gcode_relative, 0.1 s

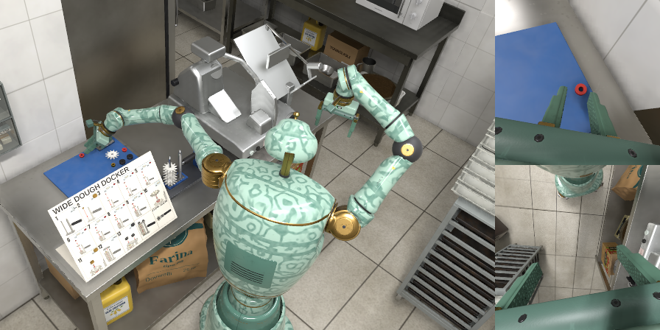R 337 -85 459, 0 0 -100, 0 100 0, 110. L 136 870 63, -40 54 -74, 81 59 0, 31. Base. Camera -979 -215 1498, 67 22 -71, 40 -91 11

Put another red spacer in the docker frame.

T2 G91 G1 X-0.6 Y5.5 Z-2.0 A-0.1 B0.1 C-2.1 S31.2
